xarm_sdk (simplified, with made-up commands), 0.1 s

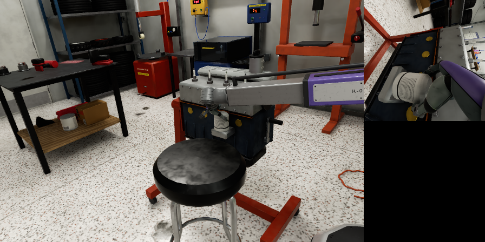R 397 -683 792, -64 -1 -77, 2 -100 0, 74, tips 13 3 123, 25 91 122, 7 92 122, -8 28 65, -17 31 57. Camera 941 360 1300, -28 -87 -40, -94 34 -9
arm.set_servo_cartesian([396.8, -682.6, 792.3, -179.8, 40.0, 1.4])
arm.set_gripper_position(672)
arm.move_thumb(13.3, 2.9, 122.7)
arm.move_index(24.9, 91.1, 122.0)
arm.move_middle(7.0, 92.0, 122.5)
arm.move_ring(-7.6, 27.9, 64.7)
arm.move_little(-16.8, 30.7, 56.6)

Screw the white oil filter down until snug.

arm.set_servo_cartesian([401.8, -679.6, 807.1, -179.7, 40.1, 5.5])
arm.set_gripper_position(761)
arm.move_thumb(13.8, -2.6, 121.7)
arm.move_index(24.4, 96.6, 121.1)
arm.move_middle(7.1, 98.9, 122.5)
arm.move_ring(-7.6, 28.4, 67.7)
arm.move_little(-16.8, 30.2, 60.1)
